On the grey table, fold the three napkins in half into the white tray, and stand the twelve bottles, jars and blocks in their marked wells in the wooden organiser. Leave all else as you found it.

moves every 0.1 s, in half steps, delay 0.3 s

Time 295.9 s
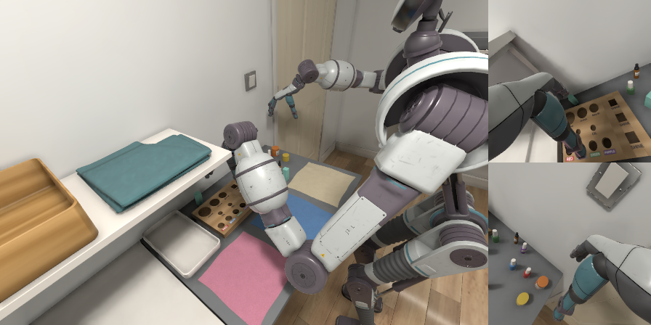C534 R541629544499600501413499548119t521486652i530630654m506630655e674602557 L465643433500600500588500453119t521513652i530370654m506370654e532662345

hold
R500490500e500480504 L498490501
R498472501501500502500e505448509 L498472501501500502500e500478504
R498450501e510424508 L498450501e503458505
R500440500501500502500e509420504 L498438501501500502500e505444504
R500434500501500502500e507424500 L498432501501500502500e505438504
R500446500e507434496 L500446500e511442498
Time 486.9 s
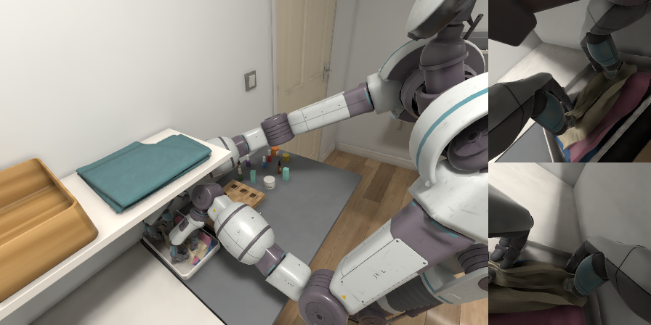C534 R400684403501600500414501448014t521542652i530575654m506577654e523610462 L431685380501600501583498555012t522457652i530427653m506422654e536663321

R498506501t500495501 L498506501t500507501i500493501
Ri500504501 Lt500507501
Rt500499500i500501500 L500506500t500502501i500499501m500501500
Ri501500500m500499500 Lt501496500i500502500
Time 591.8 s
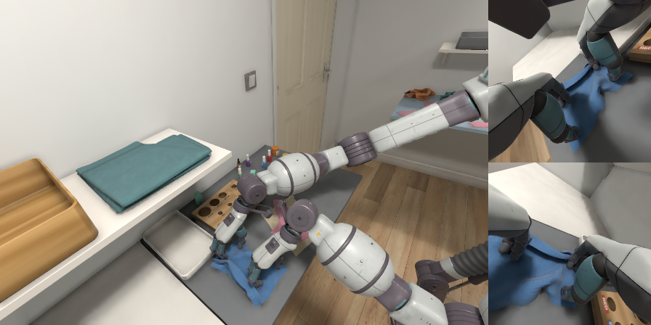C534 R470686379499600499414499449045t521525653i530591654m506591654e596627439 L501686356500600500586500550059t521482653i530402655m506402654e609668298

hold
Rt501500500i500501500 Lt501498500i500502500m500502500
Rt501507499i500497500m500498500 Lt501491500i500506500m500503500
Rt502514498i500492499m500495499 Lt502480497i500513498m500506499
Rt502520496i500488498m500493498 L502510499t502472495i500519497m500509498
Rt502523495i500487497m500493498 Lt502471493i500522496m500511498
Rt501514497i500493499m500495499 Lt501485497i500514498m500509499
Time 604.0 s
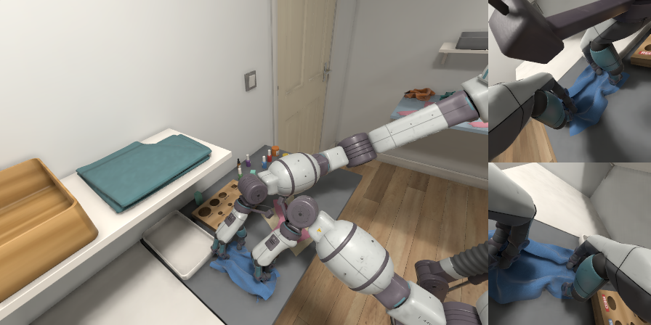C534 R471686379499600500414499449043t521528653i530591655m506591654e597628439 L501683355499600499586502551000t521443650i534435653m505434653e608667299

Ri500502500
Ri500501500
hold
hold
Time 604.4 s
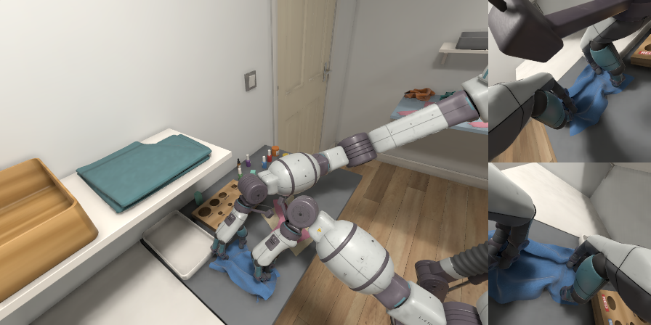C534 R471686379499600500414499449049t521523653i530592655m506592655e597628439 L501683355499600499586502551000t521443650i534435653m505434653e608667299

Ri500499500
Rt501497500i500500499m500501500
Ri500500499
Ri500501500
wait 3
Rt500503500i500497500m500497500
Rt500507499i500496499m500497499
Rt502522496i500487498m500493498
R500502500t503535490i500480495m501489497
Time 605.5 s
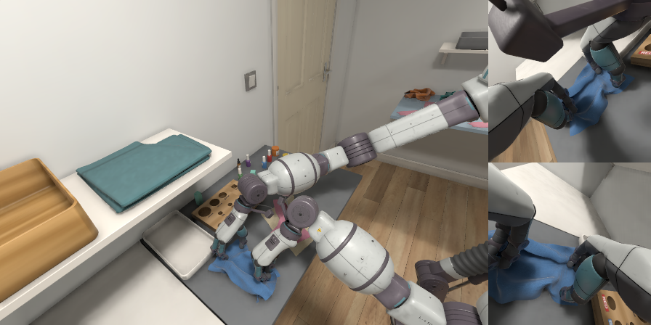C534 R471686379499600500414499449049t521523653i530592654m506592655e597628439 L501683355499600499586502551000t521443650i534435653m505434653e608667299

Rt503534489i500479495m501488497
Rt502520493i500486496m500490498
R500500500t500502501i500496500m500494500
R500502500t499494504i499499501m500498501
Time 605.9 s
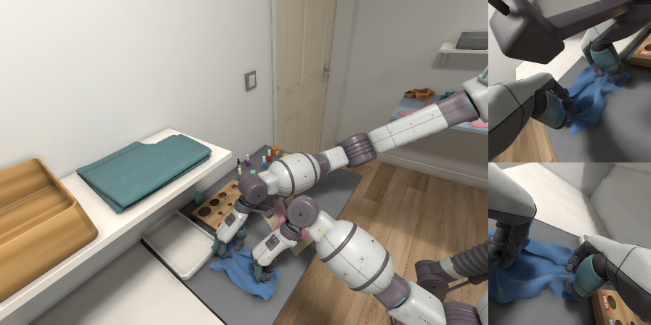C534 R471686379499600500414499449001t524555645i530572650m506580652e597628440 L501683355499600499586502551000t521443650i534435653m505434653e608667299

Rt499490505i500501502m500500502
Rt499490505i500502502
R500502500t499492504i500502502
Rt499494502i500502501m500499501
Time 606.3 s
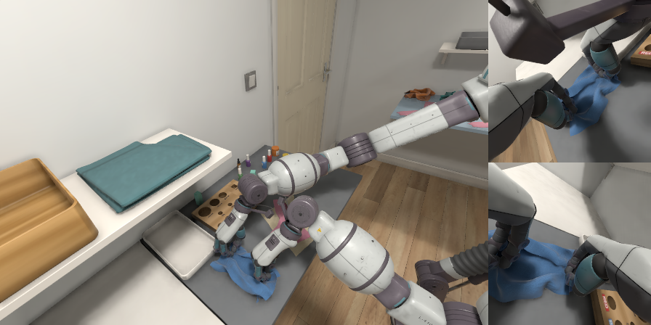C534 R471686379499600500414499449000t523553648i530572652m506575652e597629439 L501683355499600499586502551000t521443650i534435653m505434653e608667299

Rt500496502
R500504500t500496501i500502501
Rt500496501i500502501m500501501
R500504500t500493501i500505501m500504501
Rt499489502i500509501m500508501
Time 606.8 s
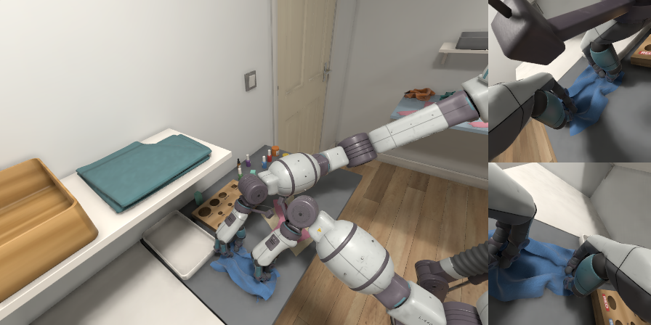C534 R471686379499600500414499449009t522545652i530574654m506575654e597628439 L501683355499600499586502551000t521443650i534435653m505434653e608667299

R500502500t499489502i500509501m500508501
Rt499489501i500508500m500507500
Rt500491501i500505500m500505500
Rt500492500m500502500
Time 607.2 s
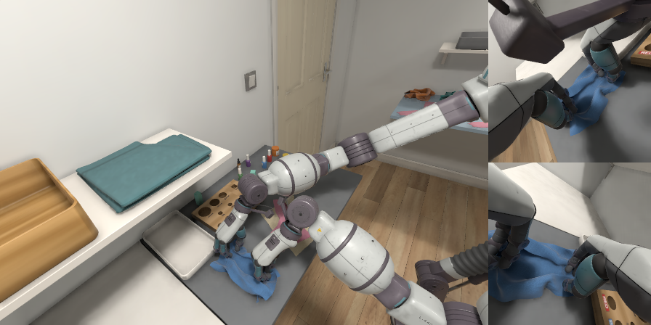C534 R471686379499600500414499449019t522540652i530579654m506580654e597628439 L501683355499600499586502551000t521443650i534435653m505434653e609667299

R501502502t500493501i500500501
Rt500494501i500499500m500499500
Rt500499501
Rt501509498i500495498m500497499
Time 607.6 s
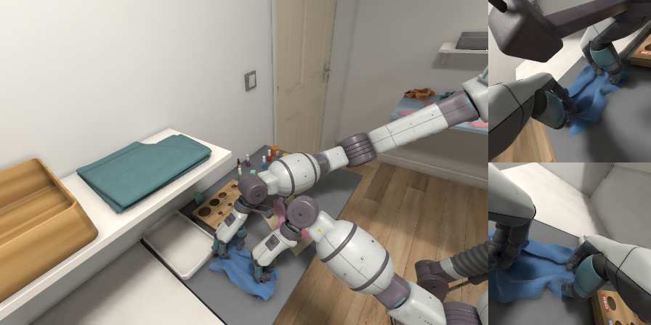C534 R471686379499600500414499449032t521532653i530585654m506585654e597628439 L501683355499600499586502551000t521443650i534435653m505434653e608667299

Rt501516497i500492498m500496499
Rm500496499
hold
Rt500501500i500499500m500498500
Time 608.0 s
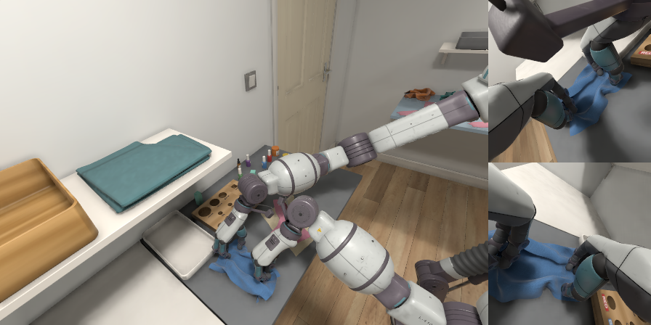C534 R471686380499600500414499449023t522537652i530580653m506582654e597628439 L501683355499600499586502551000t521443650i534435653m505434653e608667299

Rt500497501i500501501
hold
Rt500502500i500498500m500498500
R500502500t500501500i500498500
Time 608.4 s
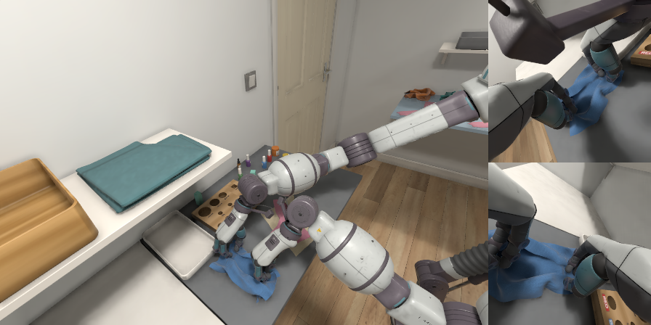C534 R471686379499600500414499449014t522544651i530577653m506579653e597629439 L501683355499600499586502551000t521443650i534435653m505434653e608667299

Rt500499500i500499500
R500502500t499497501i500501501
Rt499497501
Rt500499501
R500504500t500506499i500496499m500497500
Rt501514496i500491497m500495499
Rt503526490i500483494m500491497
R500500500t503527488i500483493m500490496
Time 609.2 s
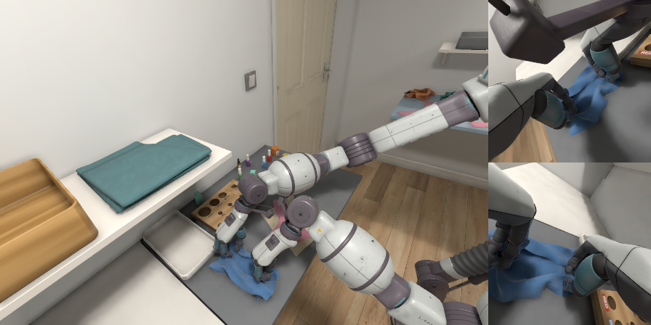C534 R471686379499600500414499449013t522543652i530575654m506577654e597628439 L501683355499600499586502551000t521443650i534435653m505434653e608667299

Rt503522490i499485494
Rt502519492i499486495m500495499
Rt502515494i499488496m500497499
Rt502511496i500490497m500498500
